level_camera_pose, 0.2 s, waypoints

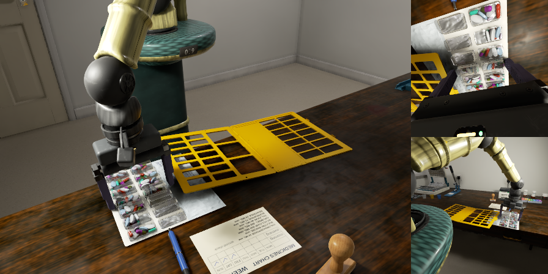R -144 382 474, 6 100 3, -88 6 -47, 110. Camera 403, -2 50 87, 100 5 0
R464596368506600503412506453110

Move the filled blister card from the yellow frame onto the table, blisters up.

R463594368513599506412514454110
